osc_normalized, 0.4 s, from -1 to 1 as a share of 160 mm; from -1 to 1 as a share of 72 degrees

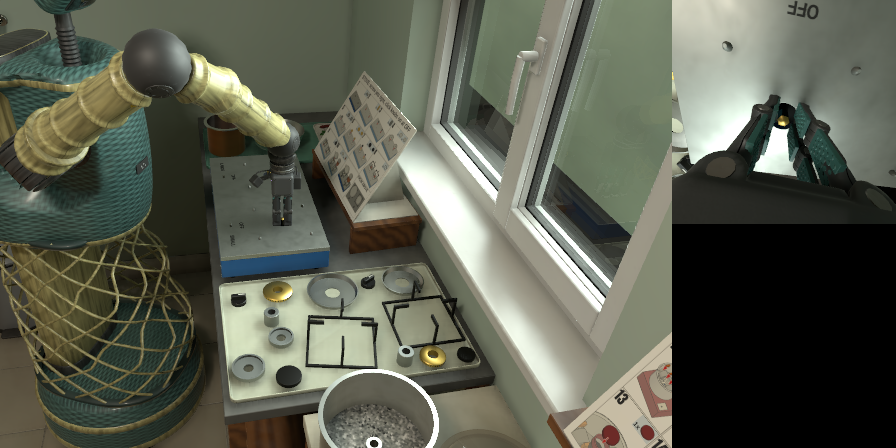R 585 24 105, 0 0 -100, -33 94 0, 22. Base. Camera 982 -1243 1006, -16 81 -57, 97 23 5

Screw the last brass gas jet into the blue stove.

[0.002, 0.001, -0.003, -0.001, -0.007, 0.605, 0.60, 0.000, 0.000, 0.000]
